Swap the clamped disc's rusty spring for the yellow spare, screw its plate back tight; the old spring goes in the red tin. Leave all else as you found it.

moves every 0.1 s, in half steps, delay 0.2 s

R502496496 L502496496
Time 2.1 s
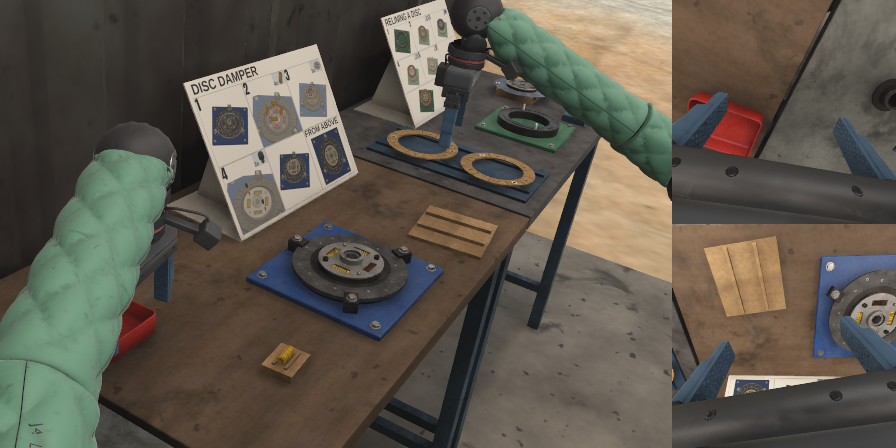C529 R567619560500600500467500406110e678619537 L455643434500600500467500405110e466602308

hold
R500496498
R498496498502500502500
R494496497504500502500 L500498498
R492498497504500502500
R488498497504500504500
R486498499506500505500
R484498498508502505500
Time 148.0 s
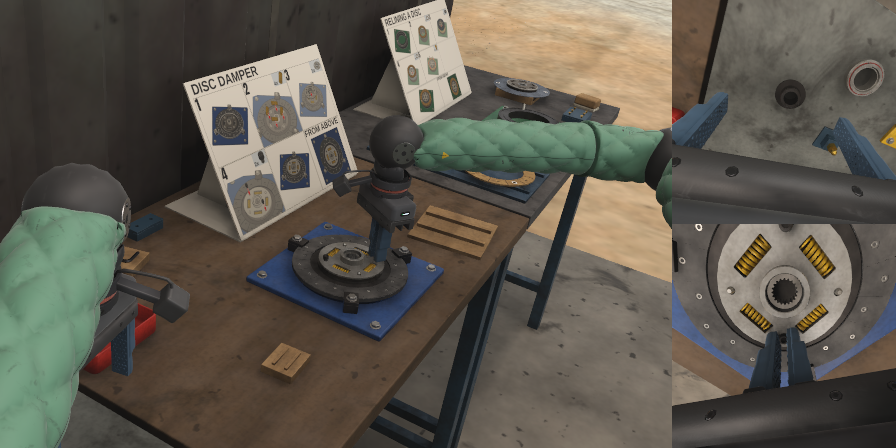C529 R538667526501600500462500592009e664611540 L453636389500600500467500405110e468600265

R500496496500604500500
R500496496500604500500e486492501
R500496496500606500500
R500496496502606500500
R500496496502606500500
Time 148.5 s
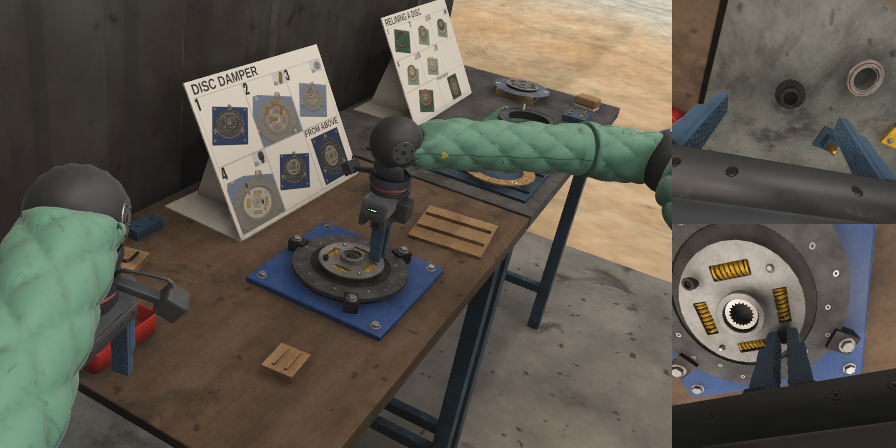C529 R538667526500600500562500578009e664611540 L453636389500600500467500405110e468600265

R500496496500606502500
R500496496500604502500
R500496496500604500500e488492501
R500496496500606500500
R500496496500604502500
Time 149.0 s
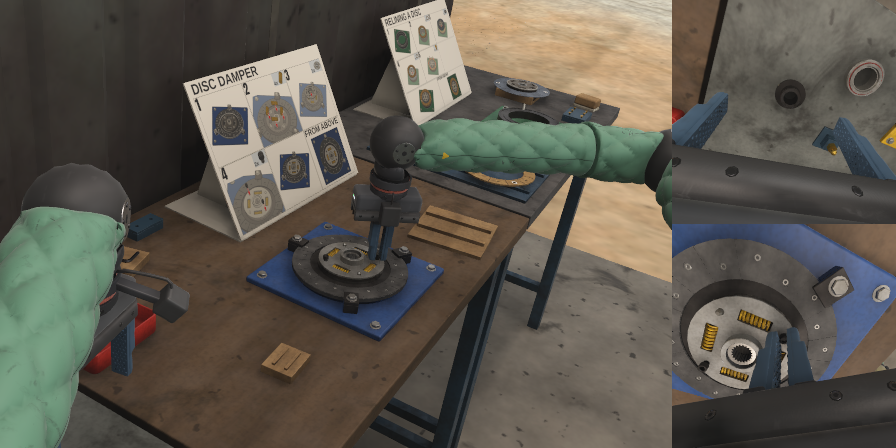C529 R538667526500600501600500492009e664611540 L453636389500600500467500405110e468600265

R500496496500584502510
R500496498500544500508
R502496498
hold
hold
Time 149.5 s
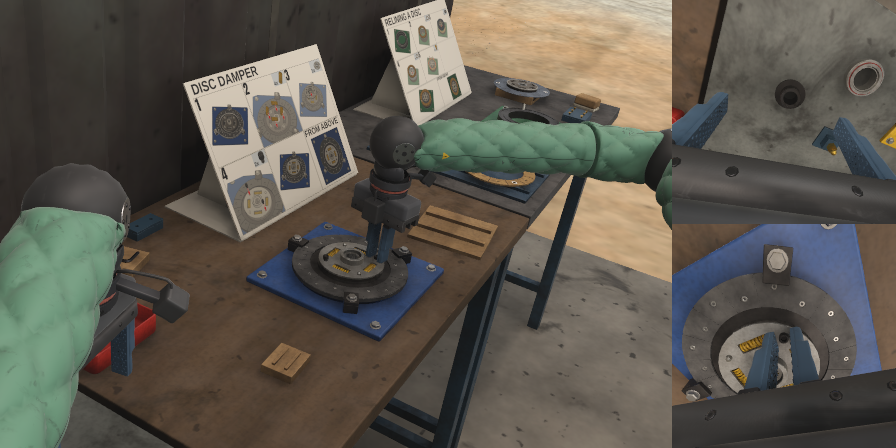C529 R538667525500600501574500432019e664612540 L453636389500600500467500405110e468600265

hold
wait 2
R500486498
R500478498500496500500
R500478496500470500500
R498484496500440500500
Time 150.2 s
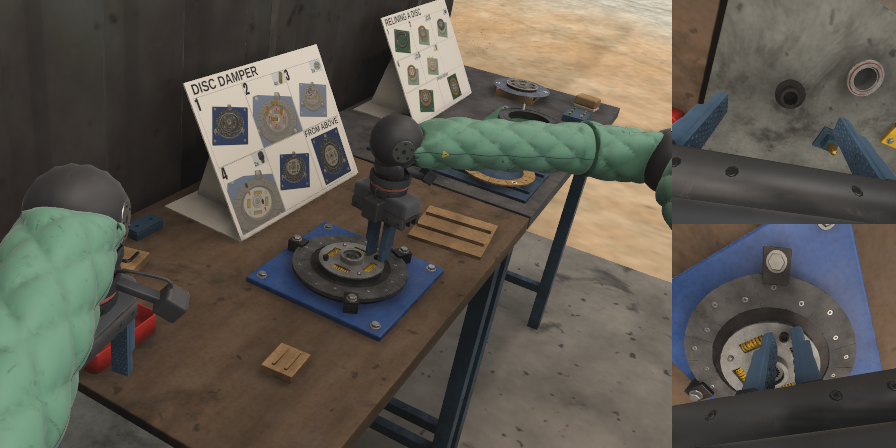C529 R538665526500600500574500433017e664611540 L453636389500600500467500405110e468600265

R496488496500416500500e480490502
R492490495500402500500e482484502
R490488495500398500500
R488490495500396500500
R486492495500394500500
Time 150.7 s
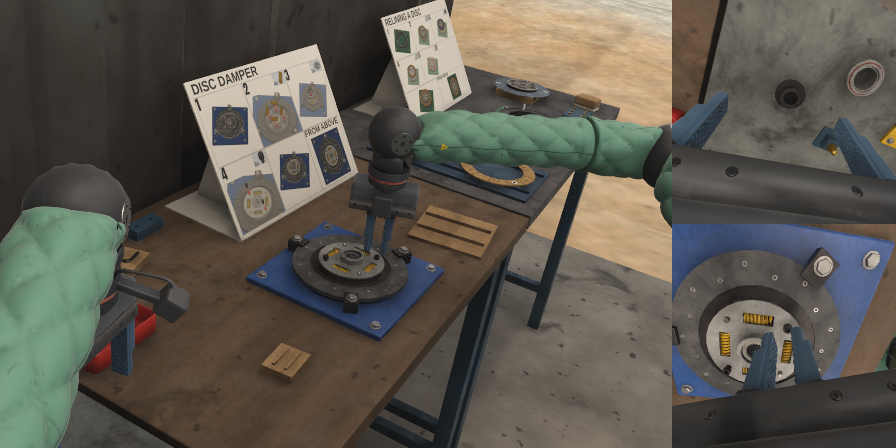C529 R536662525500600500600500501017e662610541 L453636389500600500467500405110e468600265

R485494493500394500500
R483492492500394500500
R481494492500394500500e466484503
R479494492500396500500
R479494492500396500500
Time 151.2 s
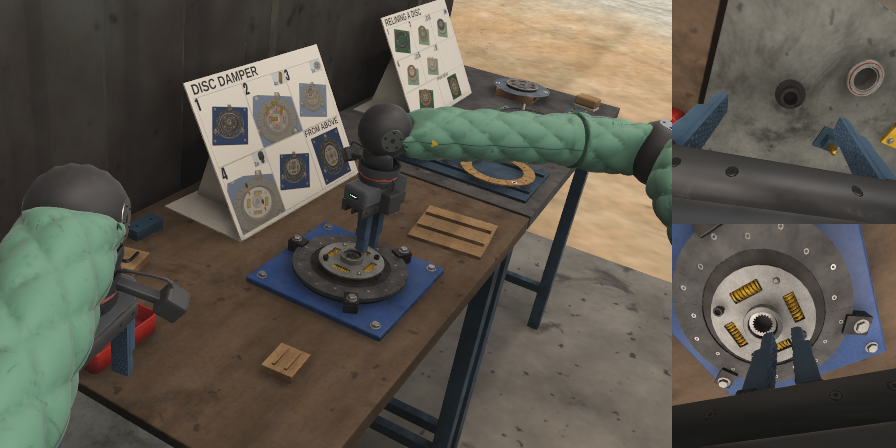C529 R531661524501600500554500584017e657608541 L453636389500600500467500405110e468600265

R477496492500394500500
R479496492500396500500
R479496492500396502500e464488503
R479496492500396500500e466488503
R479496492500398500500e462486500
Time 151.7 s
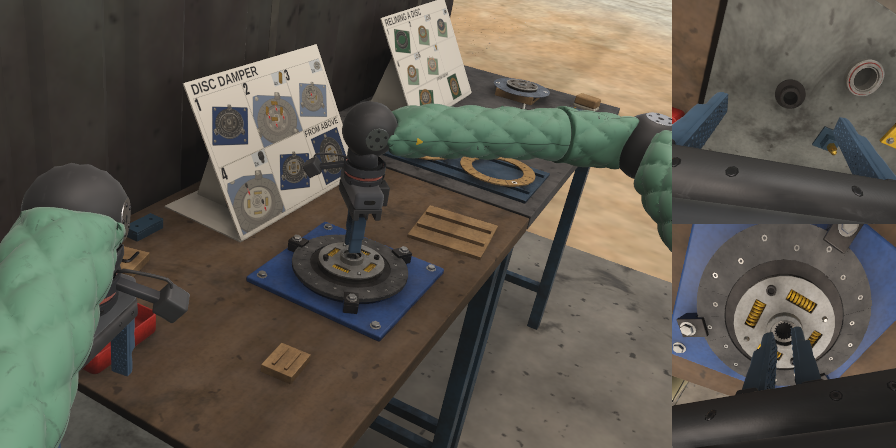C529 R525661522501600500461500592017e650606542 L453636389500600500467500405110e468600265

R481498492500394500500e466494501
R482494494500396500500e468494501
R484498495500396500500e468492501
R487500493500394500500e470498501
R487498493500396500500e474498502
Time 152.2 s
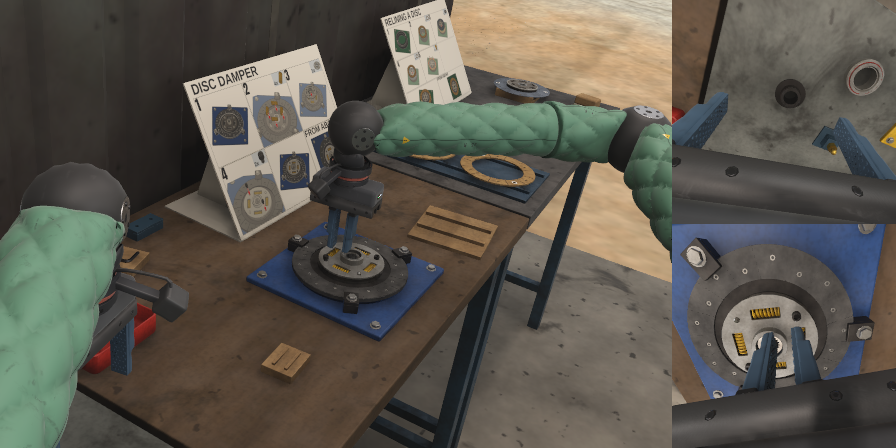C529 R520661521500600500402500520017e645604542 L453636389500600500467500405110e468600265

R486498495500394500500e470494499
R488498495500396500500e472496499
R492498495500396500500e476500500
R494498495500398500500e476496500
R496500496500408500500
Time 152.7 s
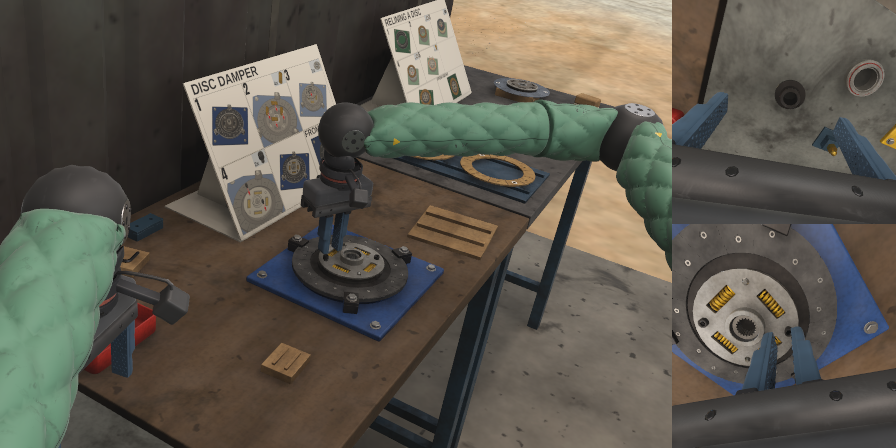C529 R516662520500600500427500431017e641604542 L453635389500600500467500405110e468600265

R496500496500424500500
R498498498500456500500
R500498498
hold
hold
